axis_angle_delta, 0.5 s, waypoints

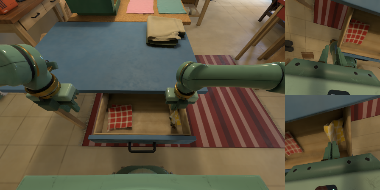R 419 -144 774, -1 3 -100, 0 -100 -3, 3. L 372 258 861, 0 0 -100, 0 -100 0, 24. Base. Head 0 57. Camera 194 0 1230, 54 0 -84, 0 -100 0

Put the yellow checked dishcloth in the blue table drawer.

right position: 0.0 6.3 -4.4; rotation: -1.00 -0.01 0.00 34.1; gripper: 0.0
left position: 0.0 0.0 0.0
base: 0.0 0.0 0.0
